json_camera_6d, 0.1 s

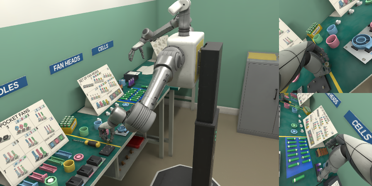R -19 -301 2136, 4 92 40, -92 18 -34, 104, tips 9 -10 133, 25 112 135, 6 113 135, -11 113 131. L -188 278 1470, 4 92 40, 84 18 -51, 22, tips 15 -31 135, 26 -70 136, 7 -70 135, -11 -43 71. Base. Camera 863, -4 -92 -40
{"right": {"position": [-0.019, -0.301, 2.136], "rotation": [0.379, 0.354, -0.855, -0.925, 0.181, -0.335], "gripper": 0.104, "thumb": [0.009, -0.010, 0.133], "index": [0.025, 0.112, 0.135], "middle": [0.006, 0.113, 0.135], "ring": [-0.011, 0.113, 0.131]}, "left": {"position": [-0.188, 0.278, 1.470], "rotation": [0.538, -0.355, 0.765, 0.842, 0.183, -0.507], "gripper": 0.022, "thumb": [0.015, -0.031, 0.135], "index": [0.026, -0.070, 0.136], "middle": [0.007, -0.070, 0.135], "ring": [-0.011, -0.043, 0.071]}, "base": [0.000, 0.000, 0.000]}

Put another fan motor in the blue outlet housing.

{"right": {"position": [-0.018, -0.301, 2.136], "rotation": [0.379, 0.353, -0.855, -0.925, 0.181, -0.335], "gripper": 0.104, "thumb": [0.009, -0.010, 0.133], "index": [0.025, 0.112, 0.135], "middle": [0.007, 0.113, 0.135], "ring": [-0.011, 0.113, 0.131]}, "left": {"position": [-0.188, 0.277, 1.470], "rotation": [0.538, -0.355, 0.765, 0.842, 0.183, -0.507], "gripper": 0.013, "thumb": [0.016, -0.037, 0.135], "index": [0.026, -0.065, 0.136], "middle": [0.007, -0.065, 0.135], "ring": [-0.011, -0.043, 0.071]}, "base": [0.000, 0.000, 0.000]}
